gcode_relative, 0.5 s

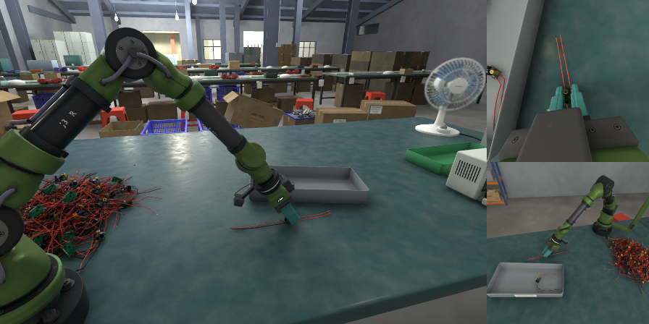R 499 -269 770, 40 -37 -84, -68 -73 0, 16. Camera -55 -455 1175, 78 48 -40, 52 -85 0

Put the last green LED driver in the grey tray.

G91 G1 X3.1 Y0.1 Z37.7 A0.0 B-0.1 C-0.5 S11.1
